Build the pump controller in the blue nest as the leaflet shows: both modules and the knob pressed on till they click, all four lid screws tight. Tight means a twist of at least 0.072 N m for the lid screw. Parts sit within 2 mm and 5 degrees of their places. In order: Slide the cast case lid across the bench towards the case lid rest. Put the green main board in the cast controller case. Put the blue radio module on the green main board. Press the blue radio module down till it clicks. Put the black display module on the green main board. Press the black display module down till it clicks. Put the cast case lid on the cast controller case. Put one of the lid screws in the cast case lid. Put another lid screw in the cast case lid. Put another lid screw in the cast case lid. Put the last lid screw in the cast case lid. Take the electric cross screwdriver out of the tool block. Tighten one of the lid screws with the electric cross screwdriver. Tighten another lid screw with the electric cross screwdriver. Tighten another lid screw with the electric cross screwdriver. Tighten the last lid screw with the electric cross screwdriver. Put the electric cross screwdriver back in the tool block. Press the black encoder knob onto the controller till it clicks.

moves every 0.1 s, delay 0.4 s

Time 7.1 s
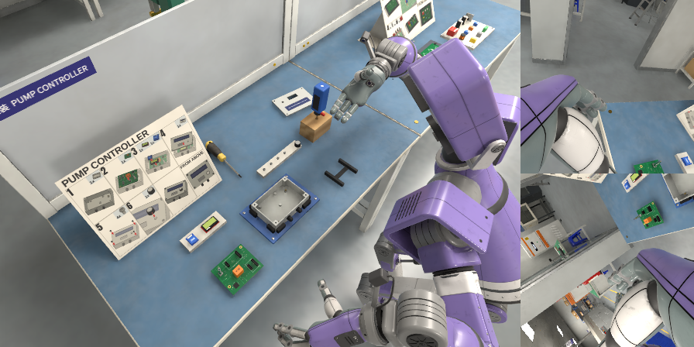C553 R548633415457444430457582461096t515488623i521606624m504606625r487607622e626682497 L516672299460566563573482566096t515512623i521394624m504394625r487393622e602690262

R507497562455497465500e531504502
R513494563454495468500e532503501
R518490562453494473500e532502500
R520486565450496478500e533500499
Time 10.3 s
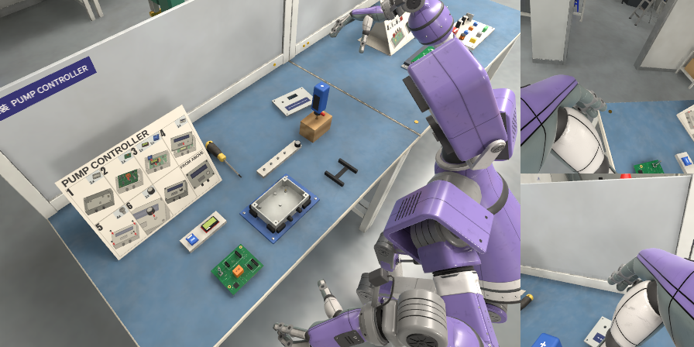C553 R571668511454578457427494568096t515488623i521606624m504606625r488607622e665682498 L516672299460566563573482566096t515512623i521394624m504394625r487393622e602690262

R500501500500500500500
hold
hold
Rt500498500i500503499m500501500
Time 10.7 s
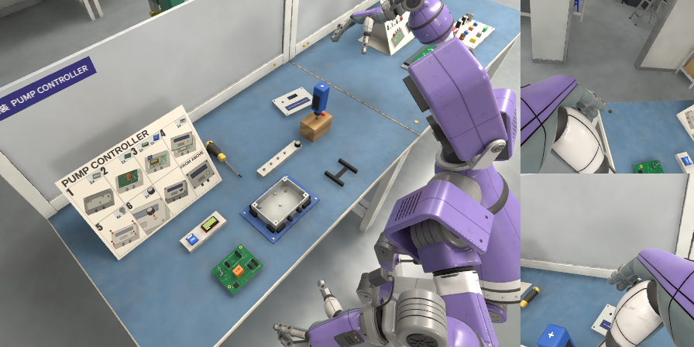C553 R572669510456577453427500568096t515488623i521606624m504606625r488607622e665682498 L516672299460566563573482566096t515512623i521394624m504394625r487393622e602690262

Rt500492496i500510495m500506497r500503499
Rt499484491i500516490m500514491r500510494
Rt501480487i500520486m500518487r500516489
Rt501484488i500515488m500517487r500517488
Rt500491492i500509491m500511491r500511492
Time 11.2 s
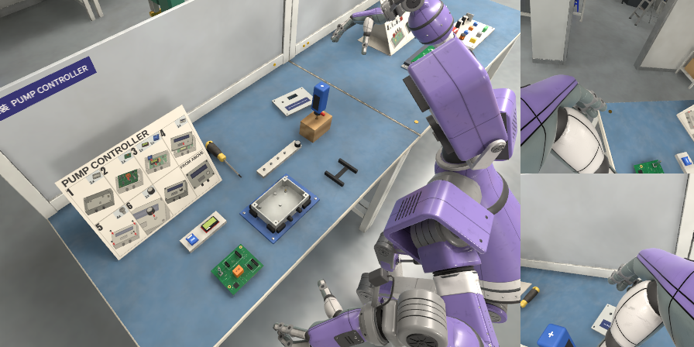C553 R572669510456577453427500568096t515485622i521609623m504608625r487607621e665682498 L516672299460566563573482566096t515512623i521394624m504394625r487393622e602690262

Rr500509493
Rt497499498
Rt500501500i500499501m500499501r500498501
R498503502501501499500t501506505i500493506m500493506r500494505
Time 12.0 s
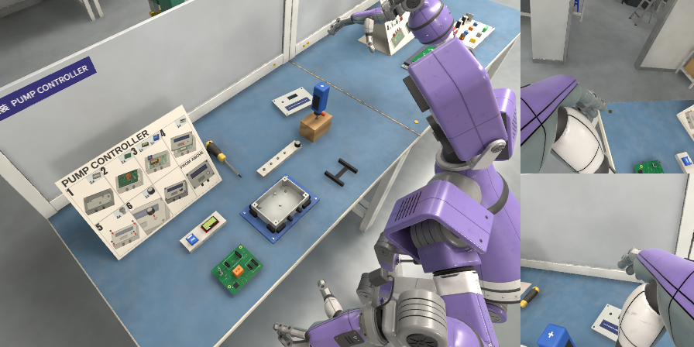C553 R572669510456577454427500568096t514466608i521627609m504628610r487627608e665682498 L516672299460566563573482566096t515512623i521394624m504394625r487393622e602690262

R483532516508505491500i500498503m500497504r500496503
R480536517509505490500i500497503m500497503
R479537517510505490500t500502502
R479539518510506489500t500504503i500495502m500497501
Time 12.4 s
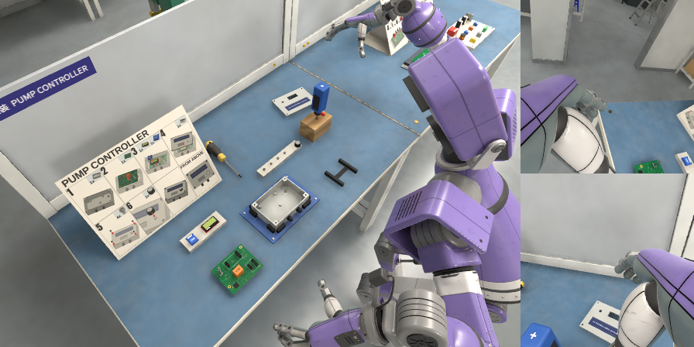C553 R567678515461584461430501571096t515471612i521622614m504622615r487622612e661684498 L516672299460566563573482566096t515512623i521394624m504394625r487393622e602690262

R479539519510506489500t501517507i500488504m500493501
R479539519510506490500t500501500i500501499m500500499
R478540518510506490500m500503499
R479540517510505490500
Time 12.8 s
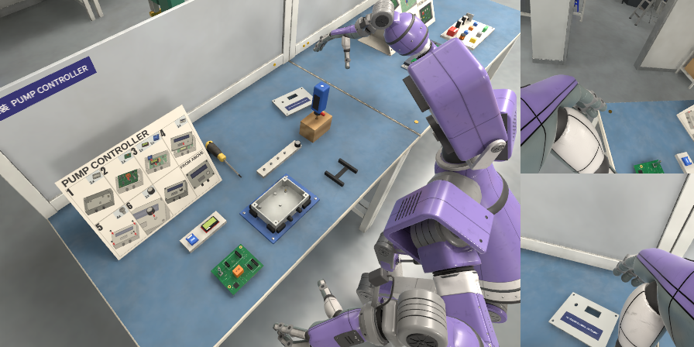C553 R559695523473593476436501577096t515474615i521618617m504619618r488620614e651688499 L516672299460566563573482566096t515512623i521394624m504394625r487393622e602690262

R480540516509505490500
R481541513508504492500e477509495
R482541508506503495500
R486536504504502497500
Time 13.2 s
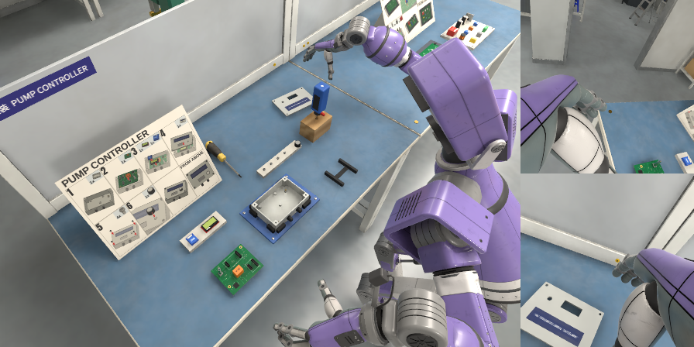C553 R550712531486599491443500582096t515476616i521619616m504619617r488620614e639693498 L516672299460566563573482566096t515512623i521394624m504394625r487393622e602690262

R490530501
R493523500
R496516500
R497508499
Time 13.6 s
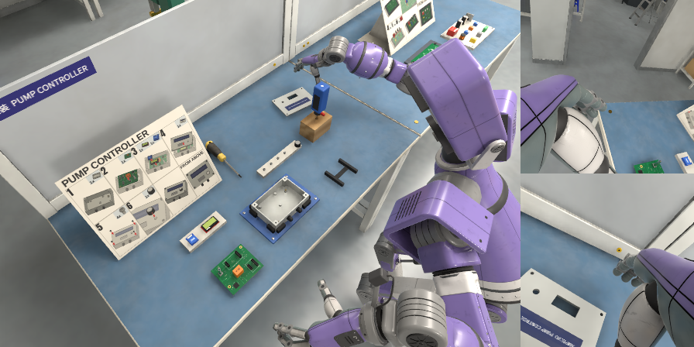C553 R543730536495600500446498584096t515475615i521619616m504620617r488620614e630698495 L516672299460566563573482566096t515512623i521394624m504394625r487393622e602690262

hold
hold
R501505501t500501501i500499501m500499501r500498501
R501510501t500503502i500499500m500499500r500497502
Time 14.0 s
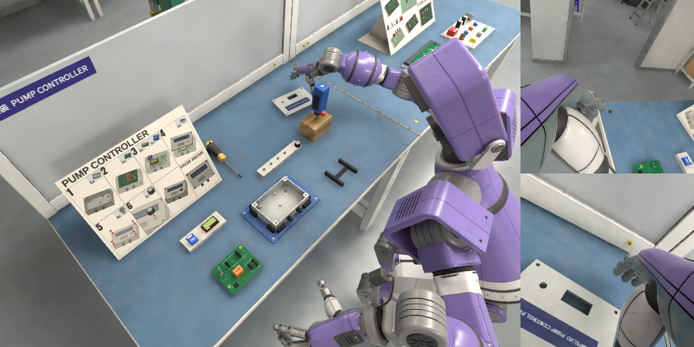C553 R541737536495600500446497584096t515475615i521619616m504620617r488620614e628701494 L516672299460566563573482566096t515512623i521394624m504394625r487393622e602690262

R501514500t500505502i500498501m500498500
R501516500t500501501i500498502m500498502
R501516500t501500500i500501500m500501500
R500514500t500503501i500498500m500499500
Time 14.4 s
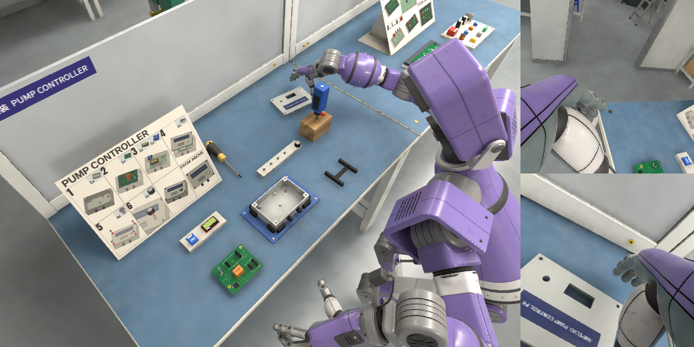C553 R541739536496600500447497584096t515476616i521618616m504619617r488618615e629701494 L516672299460566563573482566096t515512623i521394624m504394625r487393622e602690262

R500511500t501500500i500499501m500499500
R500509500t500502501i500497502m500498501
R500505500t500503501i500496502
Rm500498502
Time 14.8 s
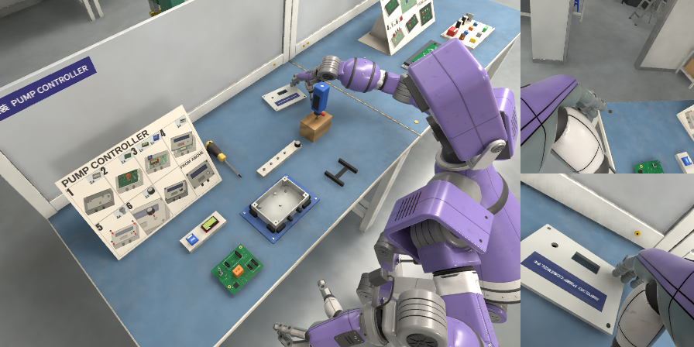C553 R541746536495600500446497584096t515478618i521617617m504618618r488617616e629704493 L516672299460566563573482566096t515512623i521394624m504394625r487393622e602690262

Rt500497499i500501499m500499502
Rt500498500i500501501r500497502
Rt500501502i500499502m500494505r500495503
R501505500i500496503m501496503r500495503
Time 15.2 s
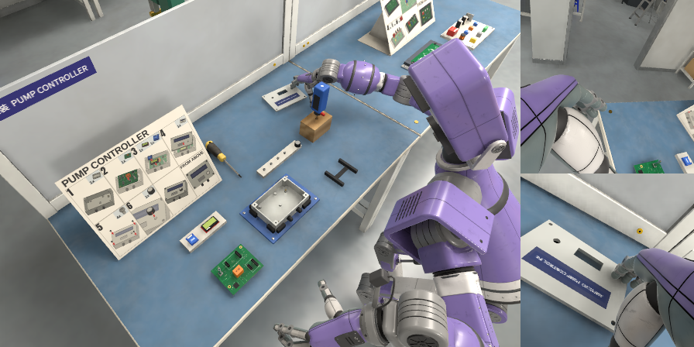C553 R541747536495600502447496584096t515482619i521613619m504617618r488617616e630705493 L516672298460566563573482566096t515512623i521394624m504394625r487393622e602690262

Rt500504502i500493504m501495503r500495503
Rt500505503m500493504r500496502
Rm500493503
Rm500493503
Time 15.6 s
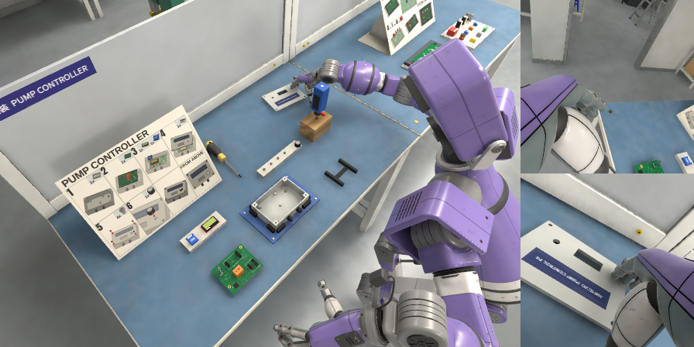C553 R541747536494600502447495584096t515481620i521613621m504617620r488612618e630705493 L517672298460566563573482566096t515512623i521394624m504394625r487393622e602690262

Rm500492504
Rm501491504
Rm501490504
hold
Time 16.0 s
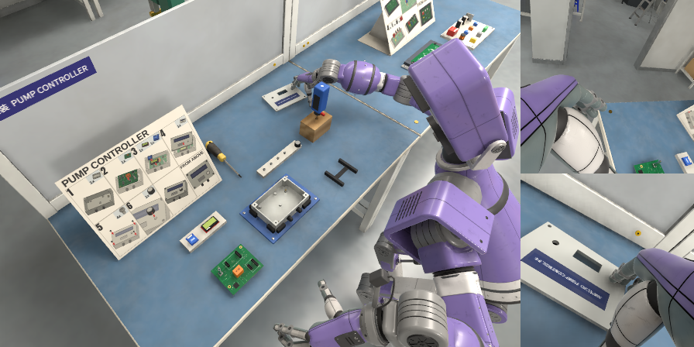C553 R541746536494600503447494584096t515486622i521608623m504615622r488609620e630705493 L517672298460566563573482566096t515512623i521394624m504394625r487393622e602690262

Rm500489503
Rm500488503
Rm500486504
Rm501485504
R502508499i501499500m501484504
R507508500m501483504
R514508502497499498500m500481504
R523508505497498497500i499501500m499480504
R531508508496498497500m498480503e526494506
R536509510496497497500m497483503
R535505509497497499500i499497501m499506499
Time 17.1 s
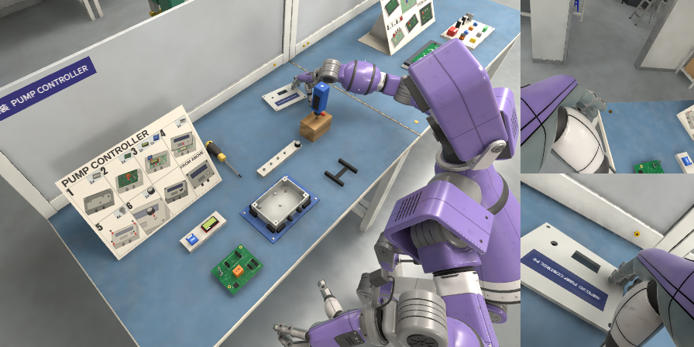C553 R542746537493600503446493584096t515486622i522607623m507614623r488609620e632705493 L516672298460566563573482566096t515512623i521394624m504394625r487393622e602690262

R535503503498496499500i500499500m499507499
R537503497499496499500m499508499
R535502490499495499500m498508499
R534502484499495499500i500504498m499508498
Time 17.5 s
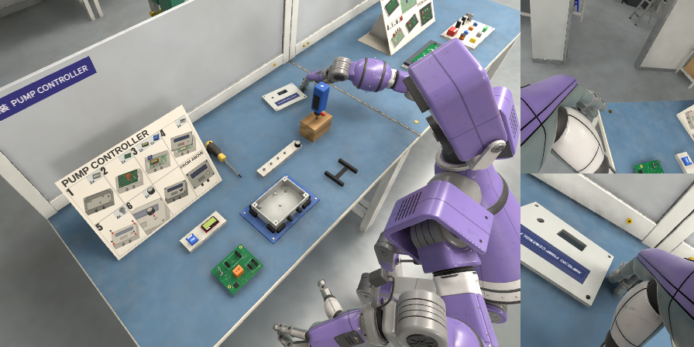C553 R555748540495600502442496581096t515486622i521608623m505595627r488609620e645702496 L516672299460566563573482566096t515512623i521394624m504394625r487393622e602690262

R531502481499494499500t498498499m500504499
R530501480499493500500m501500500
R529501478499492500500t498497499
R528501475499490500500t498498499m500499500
